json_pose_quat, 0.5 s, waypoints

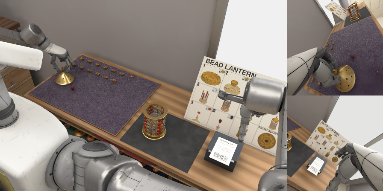R 474 -498 322, -1 0 -100, 100 0 -1, 104, tips 9 -10 133, 25 112 135, 6 113 135, -11 113 131. L 624 427 78, 0 0 -100, -57 82 0, 30, tips 15 -28 134, 25 -74 136, 7 -74 135, -11 -44 71. Base. Camera -176 -509 939, 65 37 -67, 50 -86 2
{"right": {"position": [0.474, -0.498, 0.322], "rotation": [0.001, -0.708, -0.706, 0.002], "gripper": 0.104, "thumb": [0.009, -0.010, 0.133], "index": [0.025, 0.112, 0.135], "middle": [0.006, 0.113, 0.135], "ring": [-0.011, 0.113, 0.131]}, "left": {"position": [0.624, 0.427, 0.078], "rotation": [0.001, 0.299, -0.954, 0.000], "gripper": 0.030, "thumb": [0.015, -0.028, 0.134], "index": [0.025, -0.074, 0.136], "middle": [0.007, -0.074, 0.135], "ring": [-0.011, -0.044, 0.071]}, "base": [0.000, 0.000, 0.000]}

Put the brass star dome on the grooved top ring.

{"right": {"rotation": [0.002, -0.708, -0.706, 0.002], "middle": [0.007, 0.113, 0.135]}, "left": {"position": [0.624, 0.426, 0.079], "rotation": [0.000, 0.299, -0.954, 0.000], "gripper": 0.019, "thumb": [0.016, -0.033, 0.134], "index": [0.025, -0.068, 0.136], "middle": [0.007, -0.068, 0.135], "ring": [-0.011, -0.043, 0.071]}}
